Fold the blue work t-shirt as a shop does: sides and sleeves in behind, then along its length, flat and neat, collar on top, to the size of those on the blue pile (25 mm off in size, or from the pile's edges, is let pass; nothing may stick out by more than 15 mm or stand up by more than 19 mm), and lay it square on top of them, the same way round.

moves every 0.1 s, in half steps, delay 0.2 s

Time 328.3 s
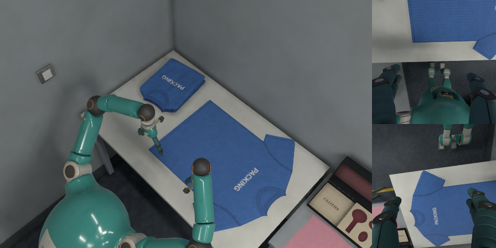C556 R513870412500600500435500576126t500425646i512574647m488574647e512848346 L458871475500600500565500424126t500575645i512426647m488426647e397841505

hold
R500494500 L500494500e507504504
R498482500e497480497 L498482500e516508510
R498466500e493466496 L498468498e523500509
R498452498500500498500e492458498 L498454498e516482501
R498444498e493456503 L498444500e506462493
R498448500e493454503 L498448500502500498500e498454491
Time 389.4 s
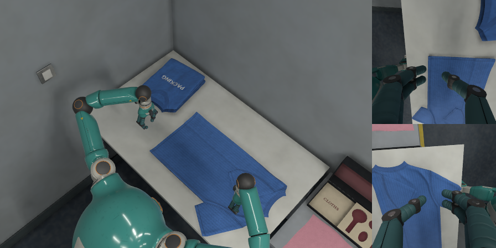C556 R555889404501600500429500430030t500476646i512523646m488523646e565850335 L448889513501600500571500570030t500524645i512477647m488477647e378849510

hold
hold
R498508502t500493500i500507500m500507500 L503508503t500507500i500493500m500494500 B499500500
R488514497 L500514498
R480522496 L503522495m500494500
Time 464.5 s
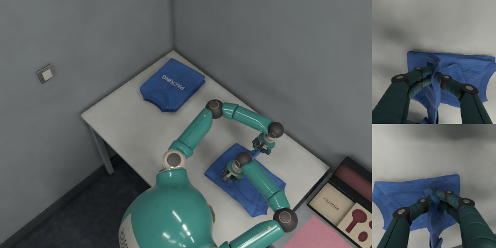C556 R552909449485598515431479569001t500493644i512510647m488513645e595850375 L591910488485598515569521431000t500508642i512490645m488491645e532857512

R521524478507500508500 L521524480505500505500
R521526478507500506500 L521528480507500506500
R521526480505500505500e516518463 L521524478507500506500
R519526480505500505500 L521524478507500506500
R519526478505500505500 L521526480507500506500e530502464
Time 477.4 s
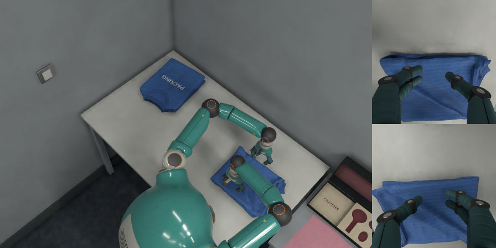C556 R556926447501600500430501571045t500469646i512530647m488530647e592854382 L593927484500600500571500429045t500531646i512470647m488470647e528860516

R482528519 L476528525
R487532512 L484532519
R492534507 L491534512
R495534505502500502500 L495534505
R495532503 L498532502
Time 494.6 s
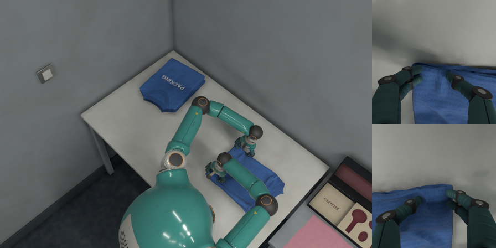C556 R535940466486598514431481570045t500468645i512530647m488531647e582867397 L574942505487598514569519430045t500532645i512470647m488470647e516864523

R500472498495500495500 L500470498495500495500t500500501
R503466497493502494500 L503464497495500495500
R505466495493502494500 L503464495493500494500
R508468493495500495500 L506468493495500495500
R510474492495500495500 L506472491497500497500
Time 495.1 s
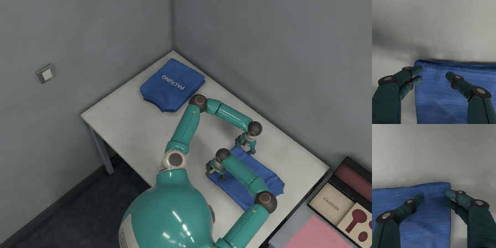C556 R536933465491599510431487571045t500468645i512530647m488531647e581863398 L575935504491599510570513430045t500532646i512470647m488470647e513862524

R510480490 L508476490497500497500
R513480488498500498500 L511478488
R514480485 L514480485498500500500
R516482483496500499500 L516480483498500498500
R518482483496500499500 L518480481498500498500
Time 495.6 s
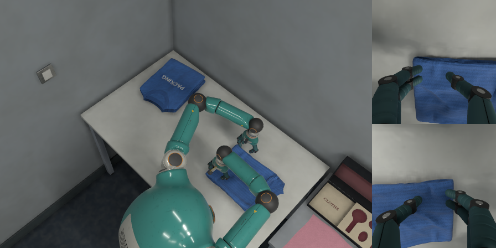C556 R539926463494600507430491571045t500468645i512530647m488531647e581858396 L577928501494600507570509429045t500532646i512470647m488470647e512859524

R520482482498500498500e512480482 L519482480497500497500e515488489
R523484478498500498500 L520484476
R526486477497500497500 L522482474
R526486475 L526484473498500500500
R528486473498500498500 L527486471497500497500
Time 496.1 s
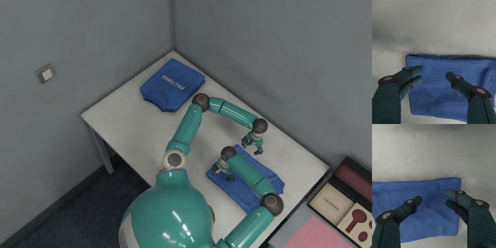C556 R544921457496600504430494571045t500468645i512530647m488531647e584854392 L583923496496600505570506429045t500532646i512470647m488470647e516857521

R529488470 L527488469
R532490468496500499500 L530488468498500498500
R534492466496500499500 L532488464498500498500
R536492467498500498500e517486467 L534490464498500498500
R538492465498500498500 L537492463498500498500
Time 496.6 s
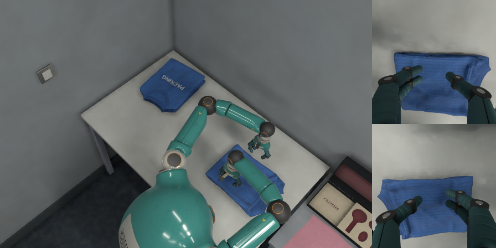C556 R553918449497600502430497571045t500468645i512530647m488531647e590852384 L591919487498600503571504429045t500532646i512470647m488470647e524857517

R539494463497500497500 L537494461498500498500
R539496463 L535496461498500498500
R536496467 L534496464498500498500
R528498473498500500500 L527498471
R521500480 L519500478498500500500
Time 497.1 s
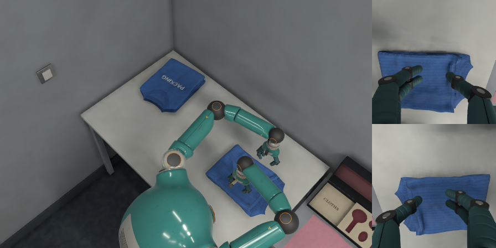C556 R563916439499600501430499571045t500468645i512530647m488531647e596850373 L601917477499600501571501429045t500532646i512470647m488470647e534857511

R511500488 L511500488
R505500495 L505500497
hold
L500500500
Rt500499501i500501500m500501500 Li500499500
R502502498t500496501i500505500m500504500 L503502497t500509500i500491500m500491500
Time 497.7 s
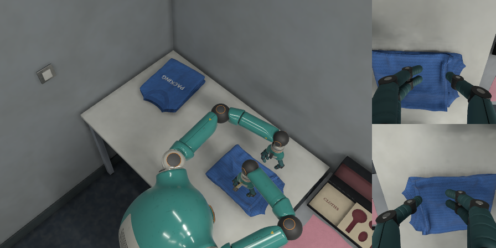C556 R567916435500600500430500571045t500468645i512530647m488531647e598850368 L605917473500600500571500429045t500532646i512470647m488470647e539858507

R506504493t500496500 L508504493
R512508484 L512508490
R519512480m500502500 L518512485
R522516476 L523516480
R522520472500500498500 L525520479
R522522472e511506470 L525522481
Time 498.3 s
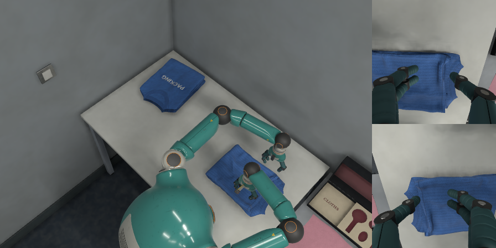C556 R570918432500600500430500571053t500464645i512535647m488534647e600851364 L607919470500600500571500429062t500540646i512461647m488461647e542859504

R522524476e508506473 L522522482500500498500e519506480
R519524480 L520524484
R516524481 L518522485
R512530482 L513534488
R511526488 L512528492
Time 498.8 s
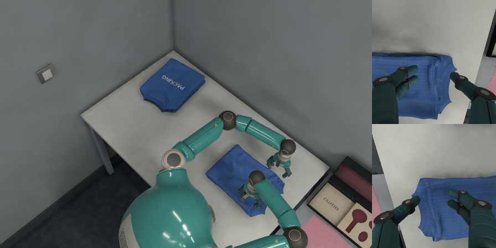C556 R576923426501600500430500571054t500464645i512535647m488535647e602853357 L614924465501600500571500429063t500541646i512461647m488461647e547861498

R508528493 L508530493
R503530495 L503530497498500500500
R501532496500498500500 L502532498
R500534498 L502534498
R502532500 L502534498
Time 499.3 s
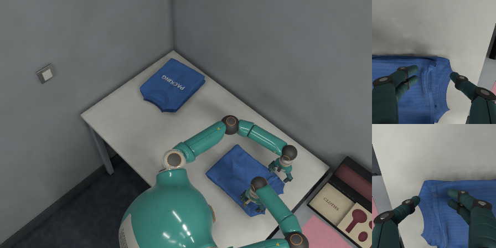C556 R578932422501600500430500571054t500464645i512535647m488535647e604858354 L616933463500600500571500429063t500541646i512461647m488461647e550866496

R502528500 L502530498
R500524498 L500526500
R500518500e499502506 L500520500
R500510500e499498504 L500510500
R500504500 L500504500
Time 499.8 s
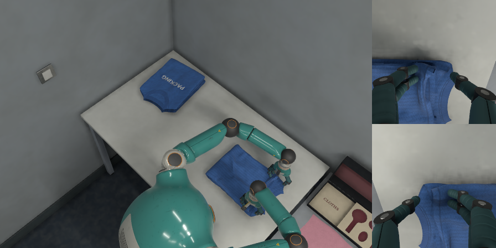C556 R579940422500600500430500571054t500464645i512535647m488535647e604863355 L617942463500600499571499429063t500541646i512461647m488461647e551871495

hold
hold
hold
R500502500 L500502500
R500504500 L500506500
R500506500 L500508500
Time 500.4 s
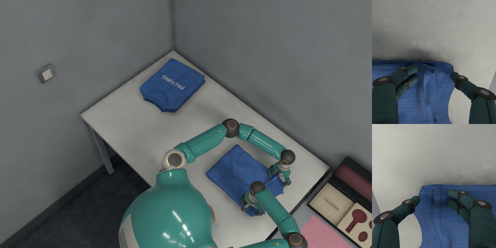C556 R578941422501600500429500571054t500464645i512535647m488535647e604863355 L617943463500600499571499429063t500541646i512461647m488461647e551872495

R500506500 L500508500
R500506500 L500508500
R500506500 L500508500
Ri500500499 L500508500
R500504500
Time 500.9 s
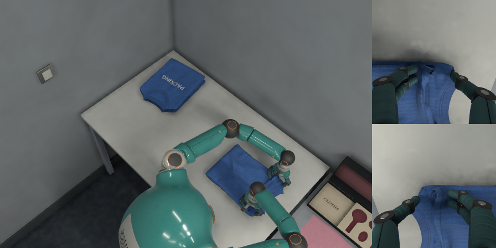C556 R578943422500600500430500571054t500464645i512535647m488535647e604864355 L617945463500600500571499429063t500541646i512461647m488460647e551873495

R500506500
Ri500501500 L500506500
L500508500
R500506498
Ri500501501
hold
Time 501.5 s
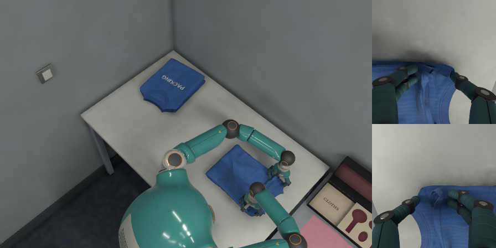C556 R578943422500600501430500571054t500464645i512535646m488535647e604865355 L617945463500600500570500429064t500541646i512460647m488460647e551873494

hold
Lm500501500
Ri500501501
R502506500 L500508500500500500500
R502506498502500502500m500501500 L500508500502500502500
R500508498503500505500 L500508498503500503500
R500508498503500505500i500502501 L500508498503500503500
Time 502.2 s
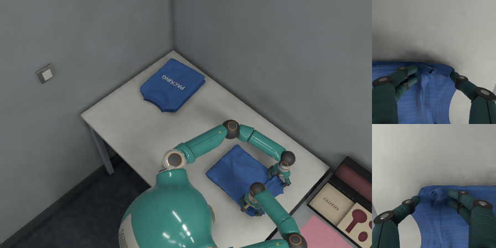C556 R578943422500600501429499571053t500464645i512534646m488535646e605865355 L617945463499600501570501429063t500541646i512460646m488460646e551873494

R502506498503502505500 L500508500503500505500
R500506498503500505500 L500508500503500505500m500501501
R500506498501500504500m500501501
R500506500 L500508500
hold
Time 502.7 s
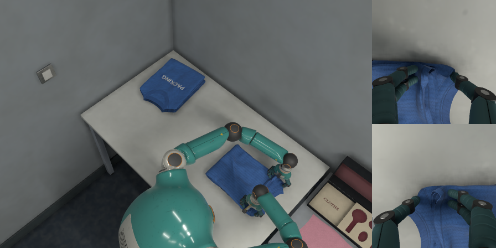C556 R578944422495600505430492571054t500464645i512535647m488535646e605867351 L617946462495600505570507429063t500541646i512460646m488460646e554873491

R500506500
hold
hold
L498508500
hold
R500508500 Li500500501
R500506500i500502500
hold
hold
hold
Ri500502501
Rm500502500
hold
hold
Li500500499m500500501
hold
hold
hold
hold
Li500500501
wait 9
Ri500503500
hold
Ri500503501m500501501
hold
Ri500502501
Lm500499500
Rm500501500
hold
hold
Lm500500501
hold
hold
Ri500502501
hold
hold
L500508500500500500500
R500506500502500500500 L500510500502500502500
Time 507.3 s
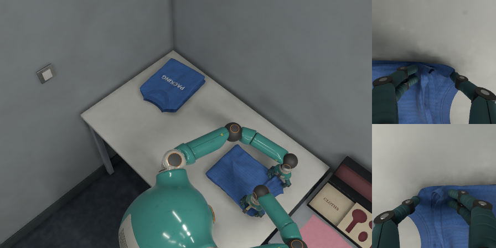C556 R579944422494600506430492571054t500464645i512535647m488535647e605867351 L617946462495600505570507429063t500541646i512460647m488460647e554873490

R500508500 L500510500501500504500
R500508500502500502500 L500508500501500504500
R500506500502500502500 L498510500502500502500m500501500
Li500501500
Ri500502500 L498508502
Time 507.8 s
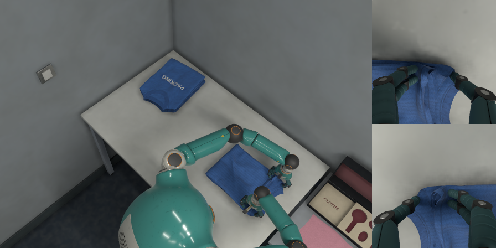C556 R579944422492599508430489571054t500464645i512535647m488535647e606868349 L617946462493599507570510429063t500540645i512460647m488460647e555873488

Li500501499
R500506500
hold
L498510500
R500508500
hold
Li500500501
hold
Rt500500501i500502501 L498508500502500502500
Lm500500499
Li500501500
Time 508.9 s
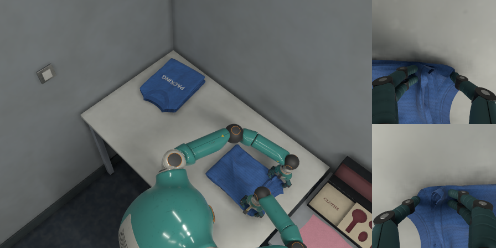C556 R579944422492599508430489571054t500464645i512535646m488535647e606868349 L617946462493599507570510429063t500540645i512460647m488460647e555873488

L498510502
Lm500501500
Rt500504500i500498501m500498501 Lt500497500i500504500m500504501
R500508502500498500500t500505500i500495500m500495500 L497510503t500495500i500505500m500505501
R497506505t500506500i500495500 L495508505501500504500i500505500
R497506505502500502500t500506500i500495500m500495500 L492508507t500495500i500505500m500505500
R497506503502500502500t500506499i500495500m500495500 L494510507503500505500t500495500i500505500m500505500
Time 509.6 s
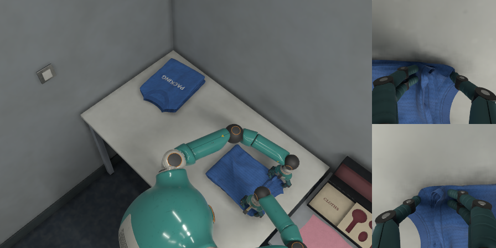C556 R578944422492599508430489570050t500466646i512534647m488533647e606868349 L617946462493599508570510429061t500540645i512462647m488461646e555873488

R497506503502500502500t500506499i500495500m500495500 L494508509t500495500i500505500m500505500
R497508503502500502500t500506500i500495500m500495500 L492508508503500505500i500505500m500505500
R497506503502500502500t500505500i500495500m500495500 L492510508505500505500t500495500i500505500m500505500
R495506503502500502500t500505500m500495500 L492508507505500505500i500505500m500505500
R495508505503500505500t500506500i500496500m500495500 L492510508505500505500t500496500i500505500m500505500
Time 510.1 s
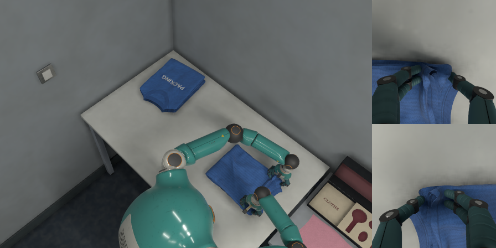C556 R577944424490599511430485570036t500474645i512527646m488527646e606869349 L616946464490599509570513429050t500535645i512468647m488468646e555873488

R495508505503500505500i500496500m500495500 L492510508507500508500t500496500i500505500m500505500
R497506503505500505500t500506500i500496500m500495500 L492508508507500508500t500496500i500505500m500505500
R497506503505500505500t500506500i500496501m500495500 L492508508507498508500t500496500i500505500m500505500
R495506503505500507500t500506500i500496501m500495500 L492510508508498510500t500496501i500505500m500505500
R495506505505500507500t500506499i500496500m500495500 L494508509510500510500t500496501i500505500m500505500
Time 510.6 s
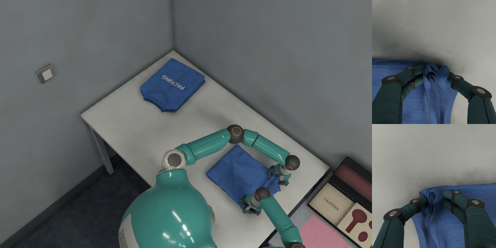C556 R576944425486598514430480569026t500479646i512522646m488522647e606870347 L614945465487598513569518430038t500530645i512475647m488475646e556873487

R497506505503500505500t500506499i500495500m500495500 L492508508508500508500t500496501i500505500m500505500
R497506505502500502500t500506500i500495500m500495500 L492508510t500496500i500505500m500505500
Rt500501500i500495500m500494500 Lt500496500i500505500m500505500
R498506502i500494500m500494500 Lt500496500i500505500m500505500
Ri500494500m500494500 L497506503t500496501i500506500m500505500
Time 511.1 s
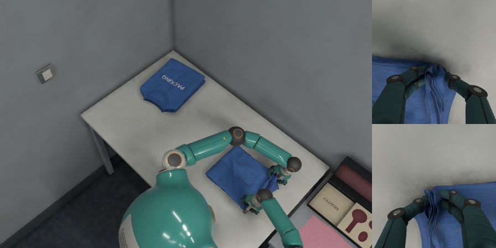C556 R575944426482597518431475568015t500484646i512517647m488517647e606872345 L613945466482597518568525431026t500524645i512482647m488481647e557873485

Ri500494499m500493499 Lt500496501i500506500m500505500
Ri500493499m500492499 L499508504t500496500i500506499m500506499
Rt500508497i500494498m500494497 Lt500494500i500507500m500506500
Rt500520491i500486494m500485493 Li500507499m500506499
Rt500531484i500477489m500477488 Lt500499500i500507499m500507499
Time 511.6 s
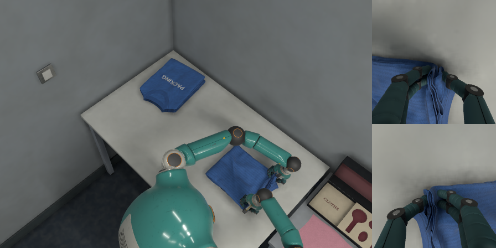C556 R575944426482597518431474568014t500482647i512514647m488513648e606872345 L613945467482597518568526431016t500520646i512488647m488486647e557873485

Rt500531482i500475487m500475487 Lt500500499i500504498m500508499
Lt500494498i500506497m500505498
Ri500476488 Lt500481493i500515493m500513494
L500508502t500471486i500523489m500521489
Lt500468482i500526486m500525486
